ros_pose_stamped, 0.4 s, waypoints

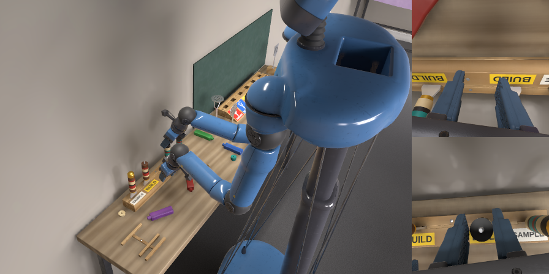R 577 -111 168, 49 -4 -87, -8 -100 0, 33. L 515 15 95, 38 -18 -91, 42 91 0, 42. Base. Camera -54 1046 1296, 27 -72 -64, -93 -38 3
right_pose: {position: {x: 0.5768, y: -0.1107, z: 0.1679}, orientation: {x: 0.966, y: -0.041, z: 0.256, w: 0.010}}
right_gripper: {position: 0.0328}
left_pose: {position: {x: 0.5147, y: 0.0148, z: 0.0951}, orientation: {x: 0.210, y: 0.953, z: -0.047, w: 0.212}}
left_gripper: {position: 0.0418}
base: {forward: 0.0000, left: 0.0000, turn_left: 0.000}

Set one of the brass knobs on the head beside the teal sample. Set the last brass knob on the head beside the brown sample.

right_pose: {position: {x: 0.5725, y: -0.1112, z: 0.1721}, orientation: {x: 0.966, y: -0.040, z: 0.256, w: 0.010}}
right_gripper: {position: 0.0412}
left_pose: {position: {x: 0.5119, y: 0.0105, z: 0.0953}, orientation: {x: 0.223, y: 0.951, z: -0.044, w: 0.211}}
base: {forward: 0.0001, left: 0.0001, turn_left: 0.000}
